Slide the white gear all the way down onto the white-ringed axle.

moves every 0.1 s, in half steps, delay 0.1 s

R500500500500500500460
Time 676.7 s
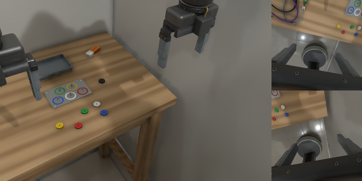C544 R535591375500600500582500557110e525479330 L448591328500600500582500557110e472556256

R493500500502496504460
R480502502507490509460e486512485
R459502506512486512500e479516476
R435504508514482515460e477518472
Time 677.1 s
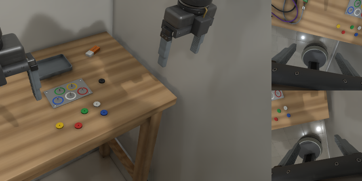C544 R531592375496600504579501561082e523481328 L448591328500600500582500557110e472555256

R409504511517478519460e480510474
R395506512518476520473e485506479
R384506515518476520500e489502484
R382506514520476521500e493502491
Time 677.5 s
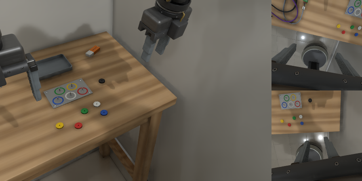C544 R512593378482597513568503573040e520482324 L448591328500600500582500557110e472556256

R385508513520478521500e496508495
R391506512518478520500e498516499
R403504510517478519500e498520499
R418502509517478519500e500520500
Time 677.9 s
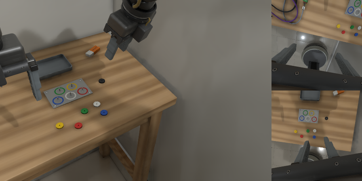C544 R491594380467592520556502583040e520485323 L448591327500600500582500557110e472556256

R438500507516482516500
R460502504511488513500
R478500501507492509500
hold
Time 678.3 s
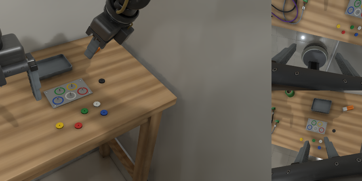C544 R481594381457587524548500588040e520488323 L448591328500600500582500557110e472556256

hold
hold
R500502500
R500508500e502508501 L500506500e500508500
R500518500e502518501 L500518500e500520500
